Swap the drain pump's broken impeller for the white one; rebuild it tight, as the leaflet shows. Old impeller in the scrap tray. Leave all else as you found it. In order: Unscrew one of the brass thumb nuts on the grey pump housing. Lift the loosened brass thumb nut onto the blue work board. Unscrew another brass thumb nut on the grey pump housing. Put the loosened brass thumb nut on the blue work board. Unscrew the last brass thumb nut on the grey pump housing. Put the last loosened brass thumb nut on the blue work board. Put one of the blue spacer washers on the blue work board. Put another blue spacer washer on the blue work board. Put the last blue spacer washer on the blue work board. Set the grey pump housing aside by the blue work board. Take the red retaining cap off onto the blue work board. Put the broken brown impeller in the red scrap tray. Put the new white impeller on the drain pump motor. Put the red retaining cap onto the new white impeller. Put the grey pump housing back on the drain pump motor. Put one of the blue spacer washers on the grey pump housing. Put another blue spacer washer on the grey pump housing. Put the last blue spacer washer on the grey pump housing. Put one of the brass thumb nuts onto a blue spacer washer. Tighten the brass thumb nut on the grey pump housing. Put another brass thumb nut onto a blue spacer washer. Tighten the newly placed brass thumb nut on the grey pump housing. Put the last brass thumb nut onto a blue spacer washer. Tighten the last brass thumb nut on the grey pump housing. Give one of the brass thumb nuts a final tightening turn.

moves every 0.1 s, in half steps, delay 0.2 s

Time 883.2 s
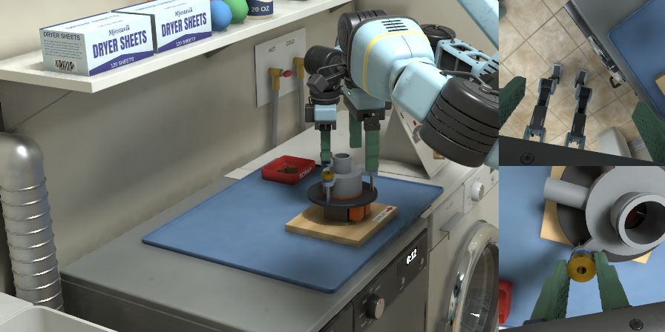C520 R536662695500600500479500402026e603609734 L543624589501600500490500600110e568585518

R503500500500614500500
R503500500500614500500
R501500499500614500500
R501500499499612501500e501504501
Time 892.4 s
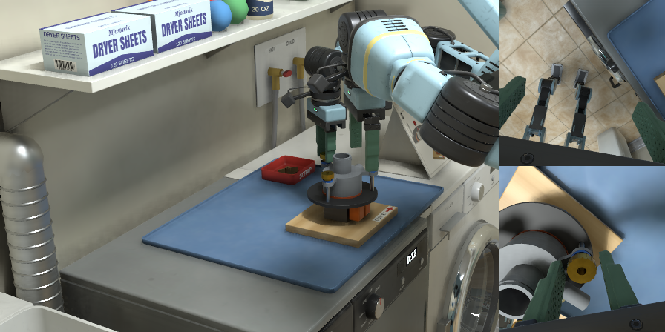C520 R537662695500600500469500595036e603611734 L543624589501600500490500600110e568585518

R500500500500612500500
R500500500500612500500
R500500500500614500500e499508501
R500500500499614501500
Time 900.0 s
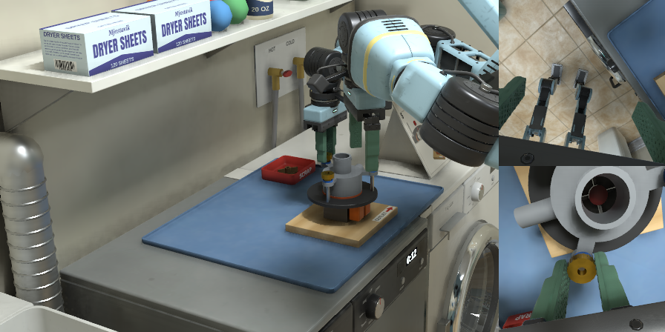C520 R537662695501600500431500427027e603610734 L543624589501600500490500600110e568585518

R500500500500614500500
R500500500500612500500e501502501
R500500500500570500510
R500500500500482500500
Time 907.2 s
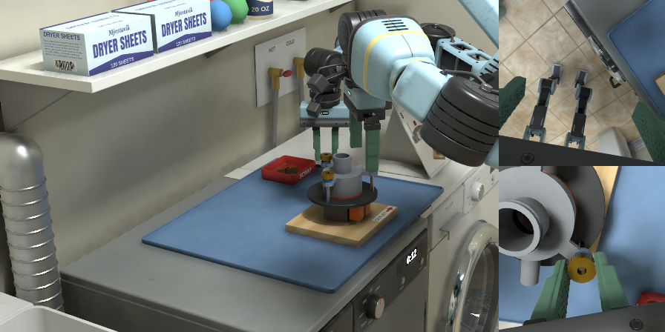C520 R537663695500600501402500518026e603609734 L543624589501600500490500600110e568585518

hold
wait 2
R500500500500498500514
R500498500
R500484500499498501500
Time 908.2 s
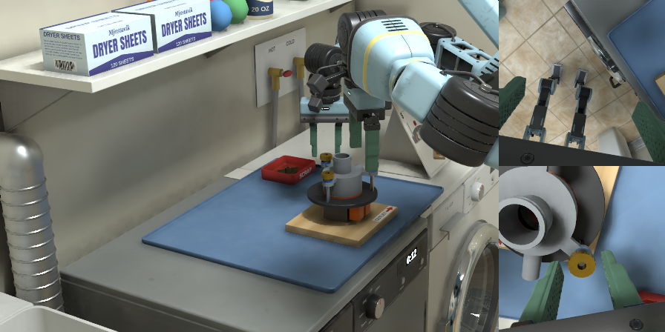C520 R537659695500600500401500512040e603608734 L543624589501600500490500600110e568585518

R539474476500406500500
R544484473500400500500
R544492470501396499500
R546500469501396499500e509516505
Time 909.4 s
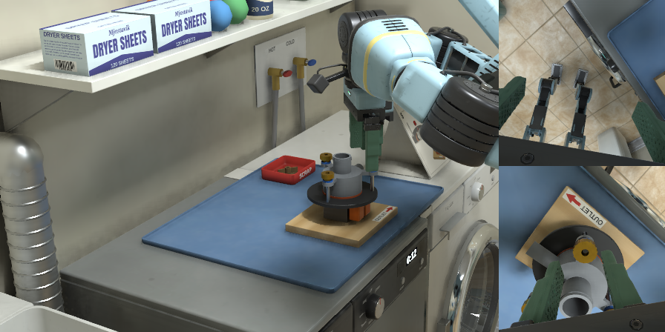C520 R559654680500600501532501405040e610612736 L543624589501600500490500600110e568585518

hold
R500502500
R500510500
R500520500
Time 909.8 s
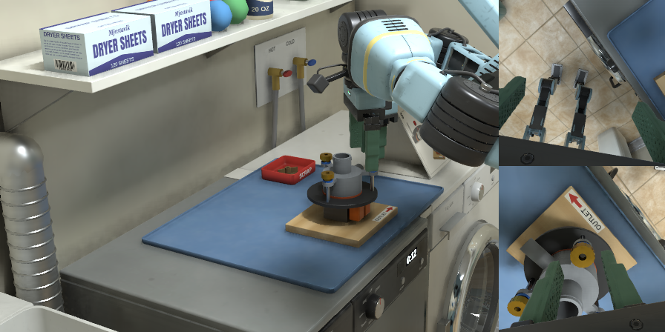C520 R560655679500600500546500411040e610613736 L543624589501600500490500600110e568585518

R500528500
R500530500500502500500
R500524500
R500514500
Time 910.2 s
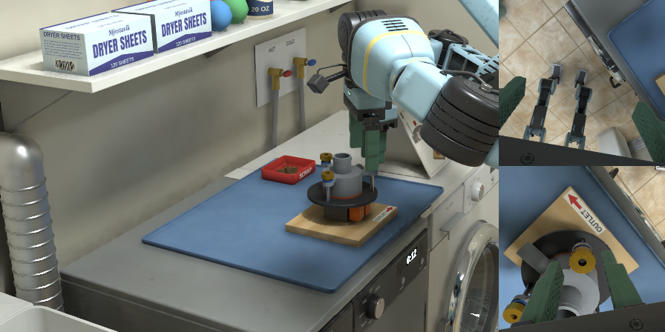C520 R560658679500600500545500411040e610614737 L543624589501600500490500600110e568585518

R500506500
hold
hold
R500500500500500500460
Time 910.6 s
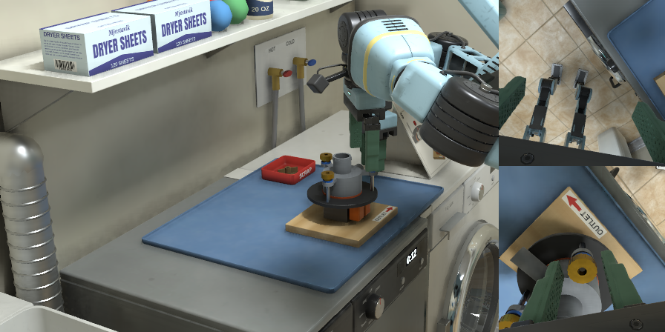C520 R560662679500600500545500411040e611615737 L543624589501600500490500600110e568585518

hold
hold
hold
hold
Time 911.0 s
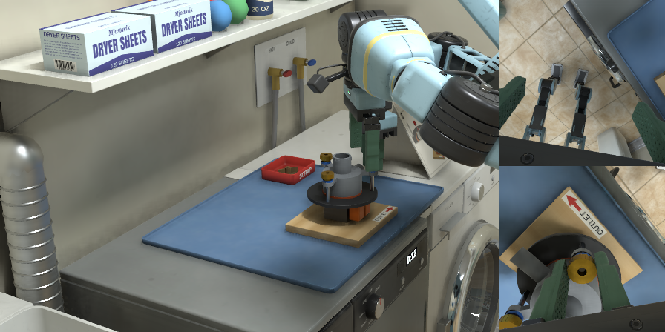C520 R560662679500600500545500411027e611615737 L543624589501600500490500600110e568585518

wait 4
Re506490500
Re504486498
hold
Re504486498
Re506480500
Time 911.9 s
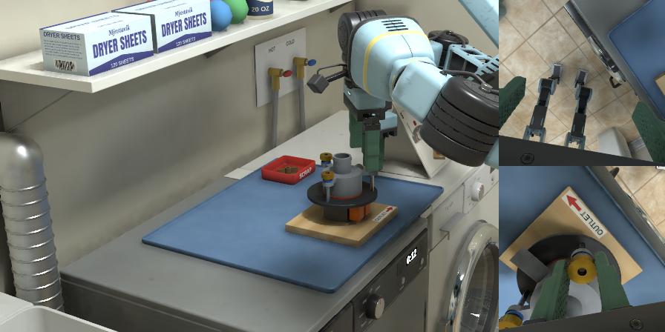C520 R560662679500600500545500411027e611613737 L543624589501600500490500600110e568585518

Re504480498
Re504480498
Re506474497
Re507464496
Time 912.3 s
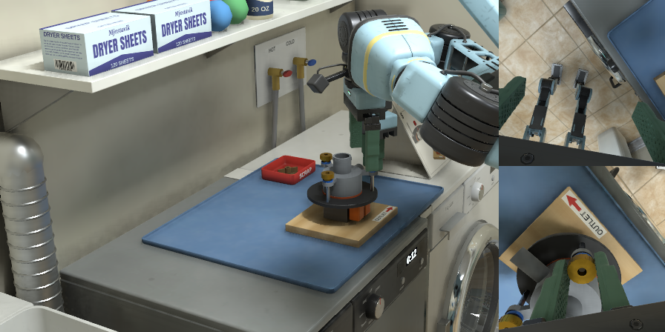C520 R560662679500600500545500411027e612610736 L543624589501600500490500600110e568585518

R500500503e508460494
Re508456491
Re507450487
Re507448484
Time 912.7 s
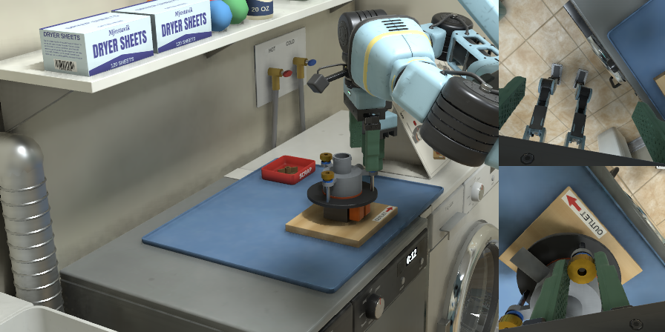C520 R560662679500600500545500411027e613602735 L543624589501600500490500600110e568585518

hold
R500500503500506500500
R500500503500530500500
R500500503500554500500
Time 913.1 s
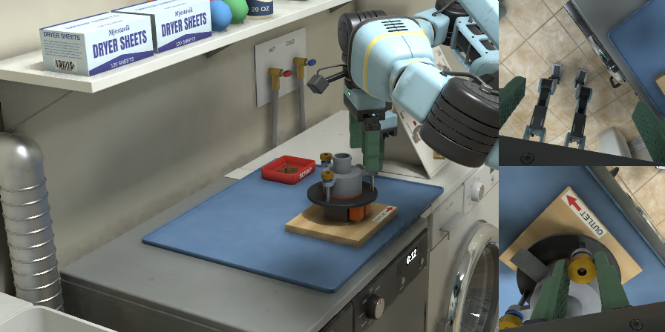C520 R560662679500600500545500411027e614593733 L543624589501600500490500600110e568585518

R500500503500564500500
R500500503500566500500
R500500503500566500500
R500500503500566500500
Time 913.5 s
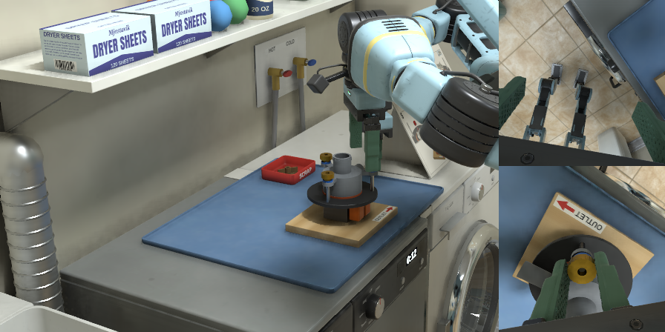C520 R560662679500600500520500402027e614591732 L543624589501600500490500600110e568585518

R499500504501566501500
R499500504501562501500
R499500504501548499500
R500500503501534499500
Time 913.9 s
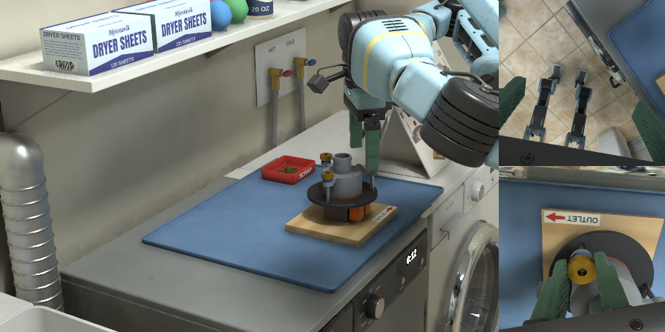C520 R560663679500600499472499404026e615587730 L543624589501600500490500600110e568585518

R501500501500496500500
hold
R501500501
hold
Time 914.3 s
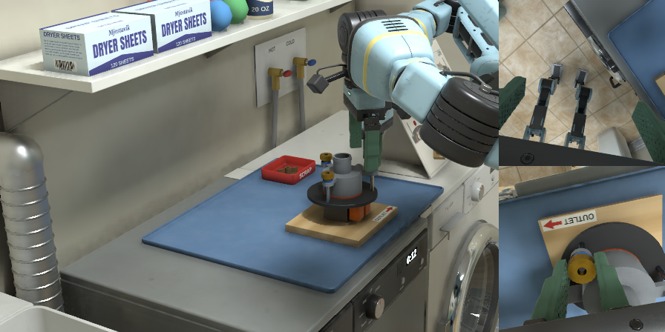C520 R560663679500600499449499414026e615585729 L543624589501600500490500600110e568585518

hold
R501500501503498500514
R501498501
R500482500
R501462499
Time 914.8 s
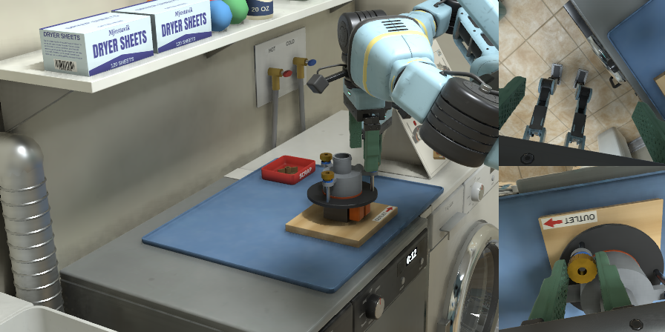C520 R560663679500600499451499413029e615585729 L543624589501600500490500600110e568585518

R507436496
R515416490
R530410479
R542418473500500500540
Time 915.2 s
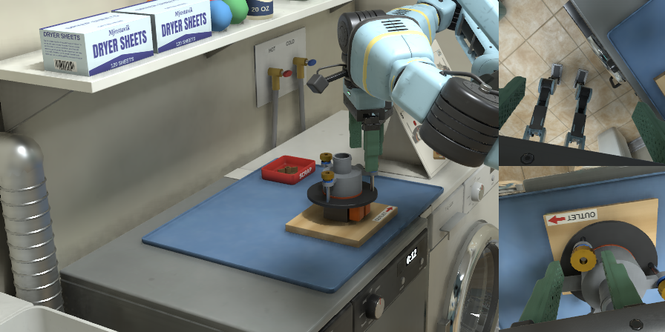C520 R561657679500600501452500412040e618583729 L543624589501600500490500600110e568585518

R537440475
R525462482
R512482493500500497500
hold
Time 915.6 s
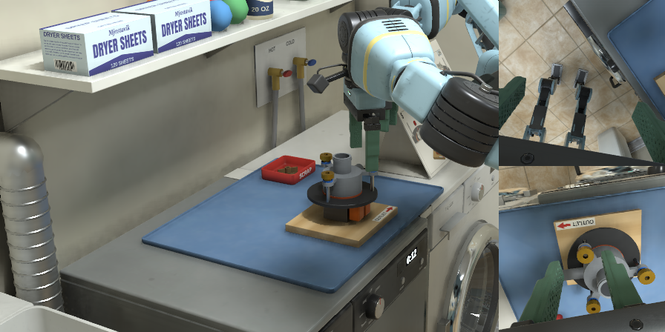C520 R568637674499600501452500412040e625577726 L543624589501600500490500600110e568585518

R500500500
hold
hold
hold
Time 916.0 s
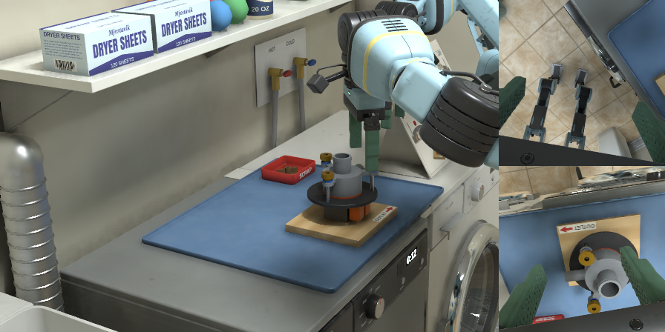C520 R570635673500600501452500412076e626576725 L543624589501600500490500600110e568585518

hold
hold
hold
hold
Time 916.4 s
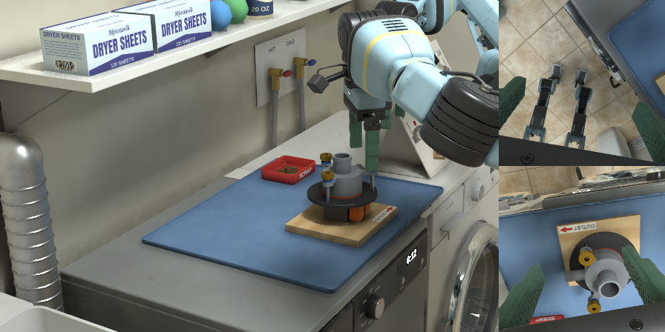C520 R570635673500600501452500412080e626576725 L543624589501600500490500600110e568585518

hold
hold
hold
hold
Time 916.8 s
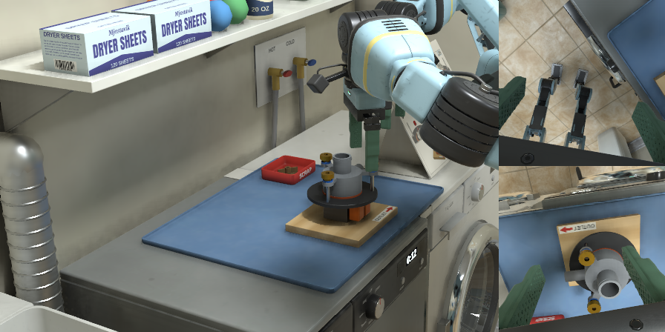C520 R570635673500600501452500412080e626576725 L543624589501600500490500600110e568585518

done
